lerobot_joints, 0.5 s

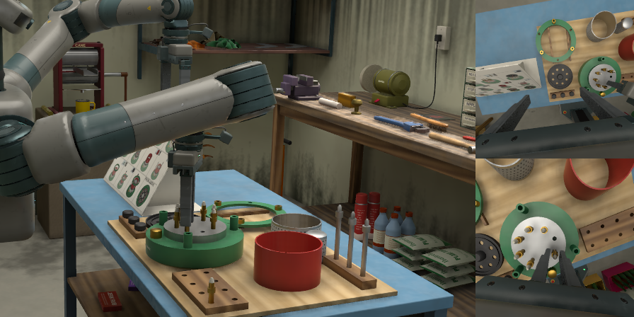R joints 110 19 -105 116 -76 76 -57, 481 -29 111, -1 -3 -100, -50 -86 3, 24. L joints 131 44 -107 101 -60 97 -125, 546 261 325, 0 0 -100, 0 -100 0, 128. Torso joints 625. Base. Camera -115 -1632 646, 40 89 -22, 92 -40 4
{"right_j1.pos": 110.1, "right_j2.pos": 19.3, "right_j3.pos": -105.4, "right_j4.pos": 116.5, "right_j5.pos": -75.9, "right_j6.pos": 75.8, "right_j7.pos": -57.2, "right_grip.pos": 18, "left_j1.pos": 130.9, "left_j2.pos": 44.0, "left_j3.pos": -106.9, "left_j4.pos": 101.1, "left_j5.pos": -59.6, "left_j6.pos": 96.8, "left_j7.pos": -125.3, "left_grip.pos": 100, "t1.pos": 625.3, "forward.pos": 0.0, "left.pos": 0.0, "turn_left.pos": 0.0}

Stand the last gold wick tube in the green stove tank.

{"right_j1.pos": 113.5, "right_j2.pos": 20.4, "right_j3.pos": -102.3, "right_j4.pos": 115.9, "right_j5.pos": -71.6, "right_j6.pos": 79.1, "right_j7.pos": -59.3, "right_grip.pos": 18, "left_j1.pos": 130.9, "left_j2.pos": 44.1, "left_j3.pos": -106.9, "left_j4.pos": 101.2, "left_j5.pos": -59.6, "left_j6.pos": 96.9, "left_j7.pos": -125.3, "left_grip.pos": 100, "t1.pos": 625.4, "forward.pos": 0.0, "left.pos": -0.1, "turn_left.pos": 0.0}
